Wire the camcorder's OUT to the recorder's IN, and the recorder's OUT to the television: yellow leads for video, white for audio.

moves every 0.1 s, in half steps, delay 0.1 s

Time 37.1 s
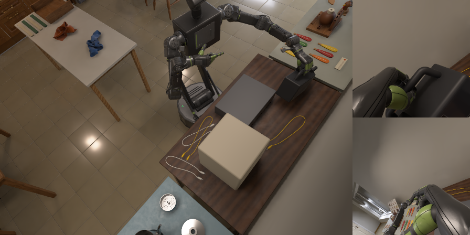C560 R520742492564509576576497436072t515488623i515606624m506544575r490540567l479539560e453814474 L668822495510586450449548572000t518450620i522443624m505456622r488454619l473442608e616803603

L483482477500488498500i497526486r501504498
L489474480500490498500t506464473i497525487m500508495r501503499
L494466485498492500500
L496456489
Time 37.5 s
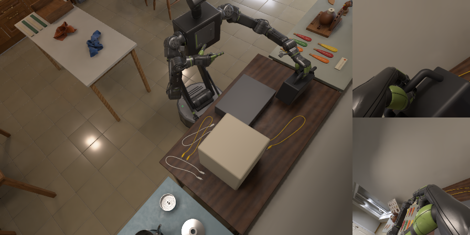C560 R520742492564509576576497436072t515488623i515606624m506544575r490540567l479539560e453814474 L666823490514587452443547567000t517450620i522444624m505456622r488454620l473442608e614807598

L498450498
L503450505
L508460511498502498500
L512466516498504500500e514478502
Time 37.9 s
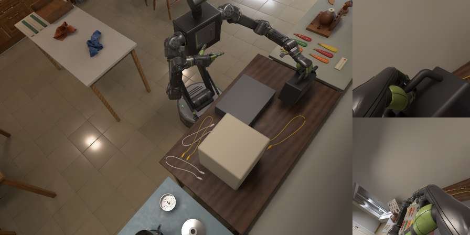C560 R520742492564509576576497436072t515488623i515606624m506544575r490540567l479539560e453814474 L667819489514586452442547567000t517450620i522444624m505457621r488454620l473442608e615805597

L515470518500508500500e515474508
L513470520498512498500e517472511
L507472521498516498500e514472514
L499472522498518500500e510476512
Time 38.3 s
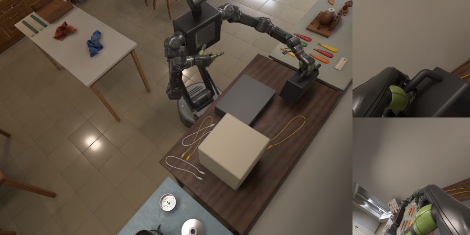C560 R521742492564509576576497436072t515488623i515606624m506544575r490540567l479539560e453814474 L671819492511587451447547571000t517450620i522444624m505457621r488454620l473442608e618801601

L493470517498516500500e509480507
L492470515498512500500e508486503
L490472511498508500500e504492501
L493474509498506500500e502494498
